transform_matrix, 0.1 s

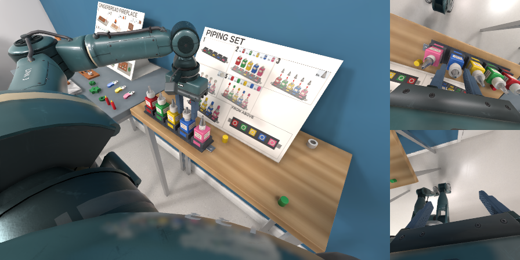R 287 -326 242, 0 0 -100, 0 -100 0, 110. L 377 342 99, 0 0 -100, -13 99 0, 41. Base. Camera 89 54 436, 52 47 -72, 67 -75 0
right matrix: 1.000 0.001 0.004 0.287 0.001 -1.000 0.000 -0.326 0.004 0.000 -1.000 0.242; gripper: 0.110
left matrix: -0.991 -0.134 -0.002 0.377 -0.134 0.991 0.003 0.342 0.002 0.003 -1.000 0.099; gripper: 0.041
base: 0.000 0.000 0.000

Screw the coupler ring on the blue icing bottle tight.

left matrix: -0.851 -0.525 -0.003 0.375 -0.525 0.851 0.002 0.342 0.002 0.003 -1.000 0.099; gripper: 0.038
